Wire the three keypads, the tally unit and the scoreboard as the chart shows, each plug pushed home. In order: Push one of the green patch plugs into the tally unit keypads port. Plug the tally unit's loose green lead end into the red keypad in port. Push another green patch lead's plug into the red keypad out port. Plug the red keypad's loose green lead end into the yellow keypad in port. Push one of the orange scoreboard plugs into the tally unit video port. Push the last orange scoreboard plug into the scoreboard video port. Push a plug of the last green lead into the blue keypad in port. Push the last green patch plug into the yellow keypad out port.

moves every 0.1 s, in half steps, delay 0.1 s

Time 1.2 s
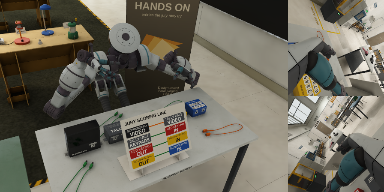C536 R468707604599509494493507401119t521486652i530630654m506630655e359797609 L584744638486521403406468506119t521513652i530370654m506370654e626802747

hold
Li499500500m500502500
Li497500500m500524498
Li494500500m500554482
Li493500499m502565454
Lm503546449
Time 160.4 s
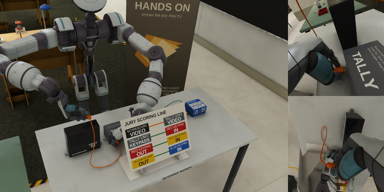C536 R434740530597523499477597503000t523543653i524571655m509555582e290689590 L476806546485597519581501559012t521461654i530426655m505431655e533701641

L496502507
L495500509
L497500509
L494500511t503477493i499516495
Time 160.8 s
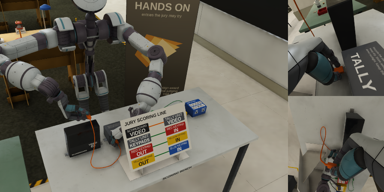C536 R434740530597523499477597503000t523543653i524571655m509555582e290689590 L476806546485597519581501559012t520461654i530426656m505431655e533700641

Lt503475492i499517494m501509496
Lt504472491i499519493m501511496
hold
Lm501511495
L497502508502500501500
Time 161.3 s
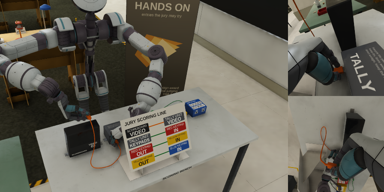C536 R434740530597523500477597503000t523543653i524571655m509555582e290689590 L476806547485597519581501559012t519460654i529426656m505430656e534699641

hold
hold
hold
hold
hold
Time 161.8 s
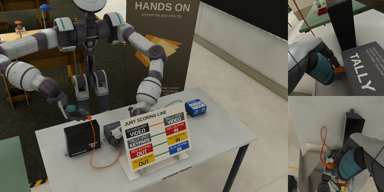C536 R434740530597523500477597503000t523543653i524571655m509555582e290689590 L476806547485597519581501559011t519460654i529426656m505430656e534699641

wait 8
L499502504
L500502500
L503502497
L504500493
L506500489t503478493i501516494m501509496
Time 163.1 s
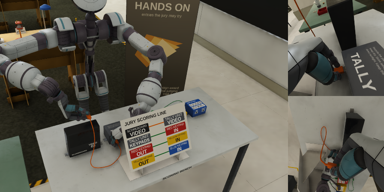C536 R434740530597523499477597503000t523543653i524571655m509555582e290689590 L476806546485597519581500559011t520461654i529426656m505431655e533700641

L504500489t503479494i501515495
L504502493
L501500496
hold
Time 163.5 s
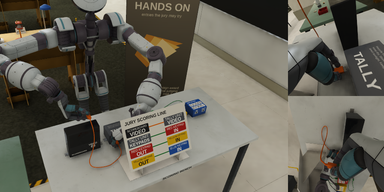C536 R434740530597523499477597503000t523543653i524571655m509555582e290689590 L477806544485597520581500559012t520461654i530427656m505431655e532701640

hold
hold
hold
hold
hold
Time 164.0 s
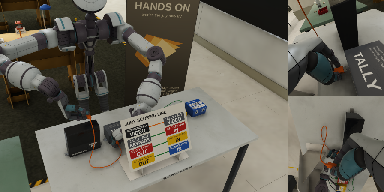C536 R434740530597523499477597503000t523543653i524571655m509555582e290689590 L477806544485597520581500559012t520461654i531427656m505431655e532701640

hold
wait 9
L501498504500498500500
L500496506
L501494509500498500500
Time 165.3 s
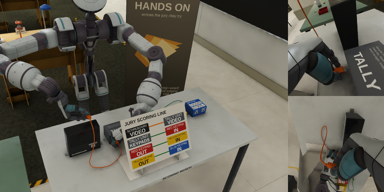C536 R434740530597523500477597503000t523543653i524571655m509555582e290689590 L477806545485597520580500559012t520461654i531427656m505431655e532701640

L499494508500498500500
L497496508
L496498507
L496500507
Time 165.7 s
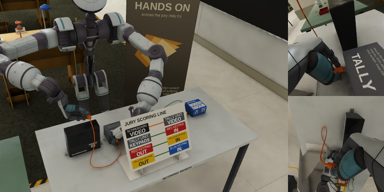C536 R434740530597523499478597503000t523543653i524571655m509555582e290689590 L476805546485597519580500560012t520461654i531427656m505431655e534699642

L497500508
L497502508t503477493i499515494
L495502509t503475492i499517494m501509496
Lt503472491i499518493m501510495
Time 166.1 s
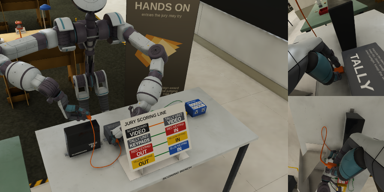C536 R434740530597523500477597503000t523543653i524571655m509555582e290689590 L476805547485597519580501560012t520461654i530427655m505431655e535698642

Lt504471490i499519493
hold
hold
hold
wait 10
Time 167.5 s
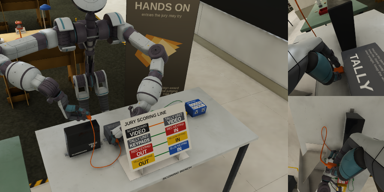C536 R434740530597523500477597503000t523543653i524571655m509555582e290689590 L476805547485597519580501561011t520461654i530427655m505431655e535698642

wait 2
L495502509
L494502513
L492502516
L492502518
L492502518
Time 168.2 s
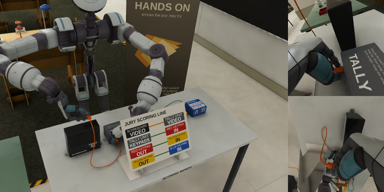C536 R434740530597523500477597503000t523543653i524571655m509555582e290689590 L476805548485597519579501561011t519460654i530426656m505430655e535697643

L489504520
L489504520
L489504522
L489504522
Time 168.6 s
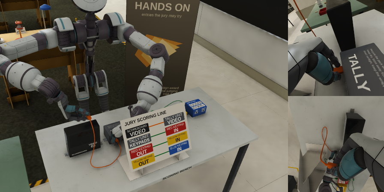C536 R434740529597523500477597503000t523543653i524571655m509555582e290689590 L476805548485597518579501561011t519460654i530426656m505430655e536696643

L488504523
hold
hold
hold
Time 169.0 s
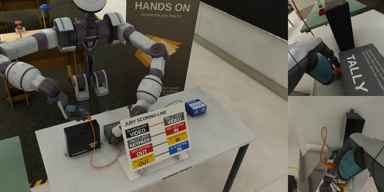C536 R434740530597523499477597503000t523543653i524571655m509555582e290689590 L475805549485597518579501561011t518459653i530426656m505429656e537696644

hold
hold
hold
hold
hold
hold
Rt500505499
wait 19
R501520504 L497504508
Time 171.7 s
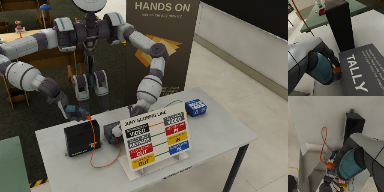C536 R434740529597523500477597503000t523543653i524572655m509555582e290689590 L475805549485597518579501561011t518459653i530426656m505429656e537696644

R500542506e503506497 L501504503t506474491
R500556506e506508496 L502504501t505482494i499512495m501506496
R499550502 L502504501t503498498i499498498m501494498
R502544501 Lt503509500i500489499m500488500
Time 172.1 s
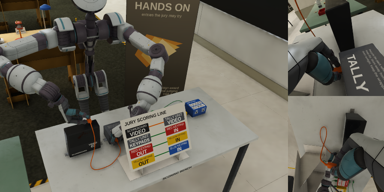C536 R434747530597522500478597503000t523543653i524572655m509555582e291690589 L475805549485597519580501560012t519460653i530426656m505429655e536697643

R501540503 L502498501t502511500i500489499m501486500
R499522502 L501474498t502511501i500490500m500489500
L497444495t500505500i500496500m500495500
L489418496t500501500i500500501m500499500
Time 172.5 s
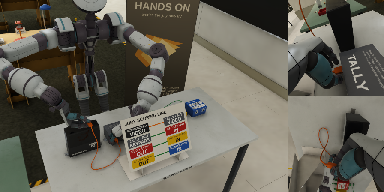C536 R435755530597522500478597503000t523543653i524572655m509555582e292692589 L476802549485597519580501560037t522471653i530413654m506413654e536696643

L477406499502500501500i500501500
L463402503503498503500m500501500
L454400506503498505500
R501502498 L447402508502498507500
